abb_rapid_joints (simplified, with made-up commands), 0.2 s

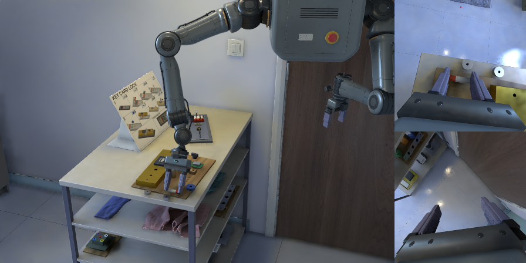R joints -34 6 -20 123 33 -82 127, 235 -176 107, 9 7 -99, 63 -78 1, 94. L joints -44 71 -63 88 -11 -25 70, -269 522 29, -50 14 -85, 28 96 0, 48. Torso joints 608. Base. Camera -1853 307 1040, 90 7 -43, 7 -100 -1
T_ROB_R: MoveAbsJ [-34.1,5.8,-19.7,123.3,32.7,-81.5,127.4], v10, fine, tool0;
T_ROB_R: g_MoveTo 94.0;
T_ROB_L: MoveAbsJ [-44.2,70.7,-63.1,87.7,-11.3,-24.7,70.3], v10, fine, tool0;
T_ROB_L: g_MoveTo 47.7;
Set_torso [608.2];
Set_base [0.0,0.0,0.0];

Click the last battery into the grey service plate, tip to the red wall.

T_ROB_L: MoveAbsJ [-45.1,72.3,-63.2,89.6,-10.6,-25.1,70.9], v50, fine, tool0;
T_ROB_L: g_MoveTo 45.2;
Set_base [0.0,-0.1,0.0];
